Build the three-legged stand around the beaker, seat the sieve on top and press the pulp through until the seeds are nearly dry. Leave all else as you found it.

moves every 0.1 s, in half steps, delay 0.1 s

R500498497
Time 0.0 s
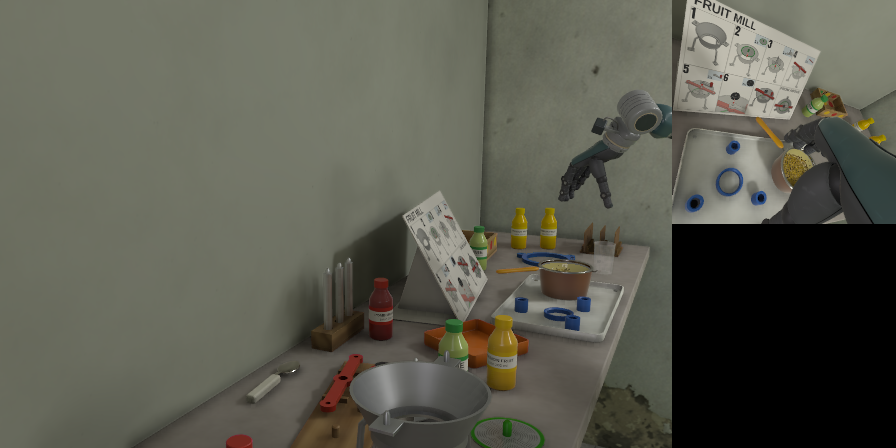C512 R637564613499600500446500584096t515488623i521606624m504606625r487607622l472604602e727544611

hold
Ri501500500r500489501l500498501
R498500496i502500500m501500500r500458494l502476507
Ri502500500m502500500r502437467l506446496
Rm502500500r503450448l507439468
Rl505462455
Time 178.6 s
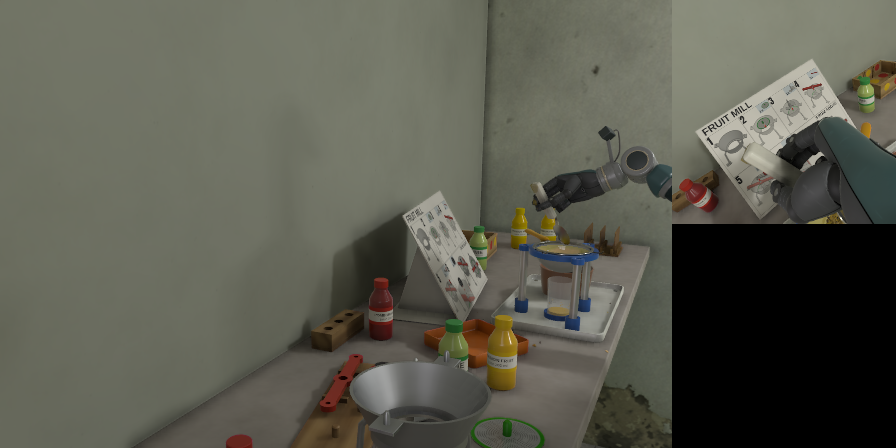C512 R616568622420555475470500596006t515537622i523558625m505558624r490538569l480540564e707582552

hold
hold
Rr500498503l500498503
Rl500499503
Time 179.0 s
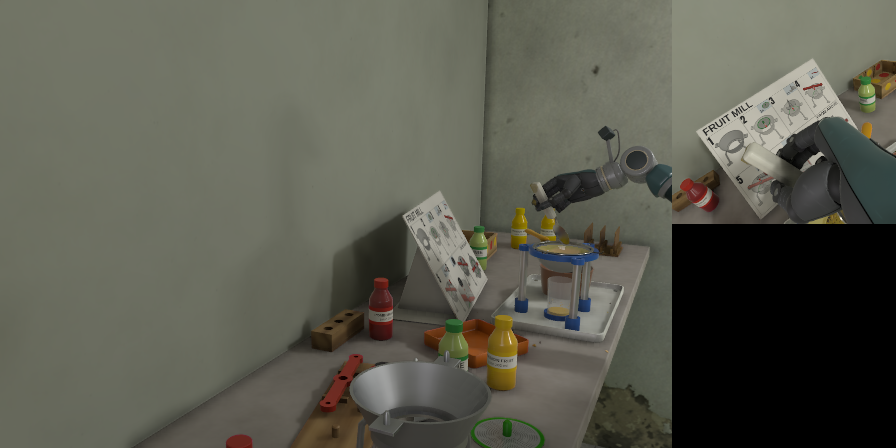C512 R616568622420554475470500596006t515537622i523558625m505558624r490538569l480540564e707582552

Rr500498503l500499503
Rr500498503l501500503
Rl501499503
Rr500498503l501499503
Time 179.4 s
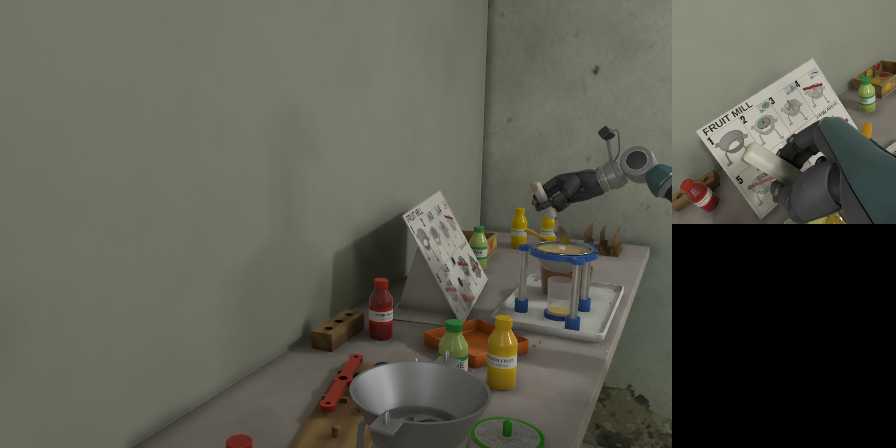C512 R616568622420554475470500596006t515537622i523558625m505558624r490535574l480539569e707582552

Rr500498503l501499503
hold
hold
Rr500499503l501498501
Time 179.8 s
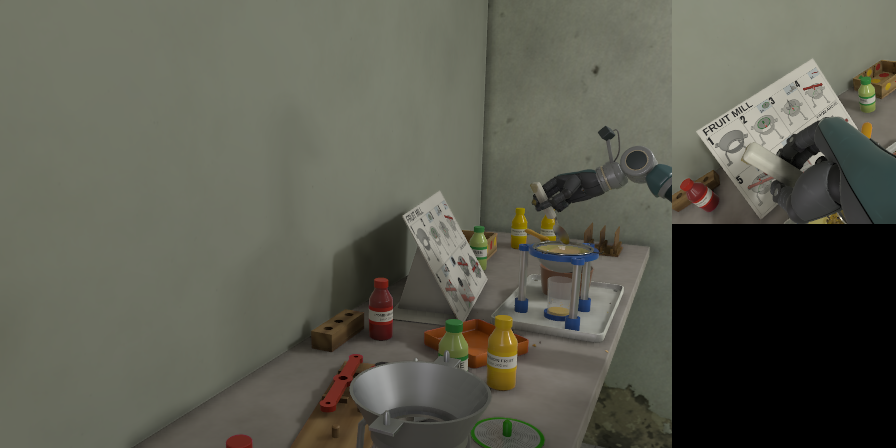C512 R616568622420554475470500596006t515537622i523558625m505558624r490533577l480538572e707582552

Rr500499503l501500503
Rr500499503l501500504
Rr500499503l500501504
Rr500499503l500500504
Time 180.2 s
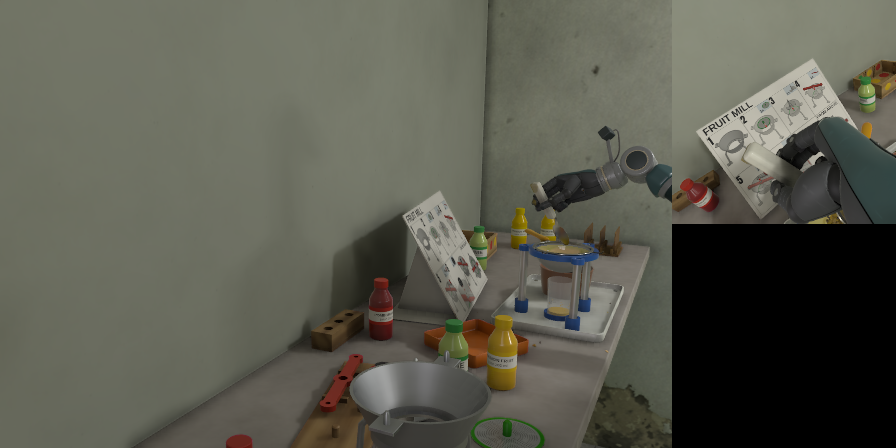C512 R616568622420554475470500596006t515537622i523558625m505558624r491532581l481537575e707582552

Rr501499503
Rr501499504l501500503
hold
hold
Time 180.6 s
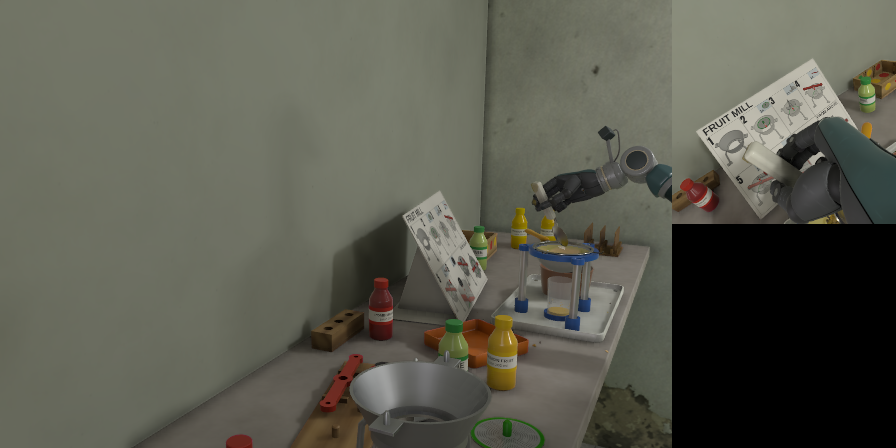C512 R616568622420554475470500596006t515537622i523558625m505559624r491530584l481537579e707582552

hold
hold
hold
hold
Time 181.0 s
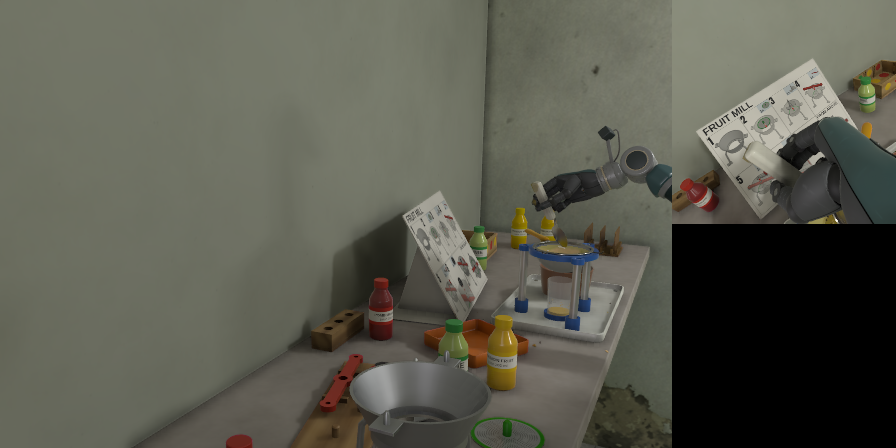C512 R616568622420554475470500596006t515537622i523558625m505559624r492530585l481537580e707582552

hold
hold
Rr499502503l500500503
Rr498503505
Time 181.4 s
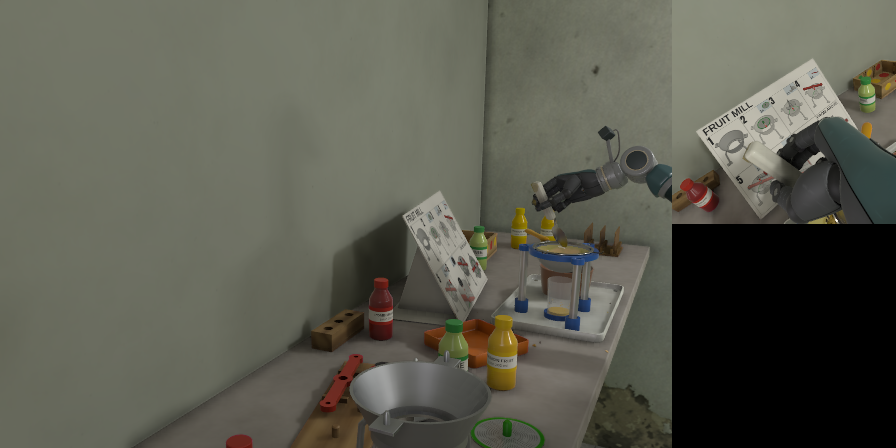C512 R616568622420554475470500596006t515537622i523558625m505559624r492530585l481537580e707582552

Rr498504507l500500503
Rr498504507l501500503
Rr499503505l501500503
Rr501502502l501500503
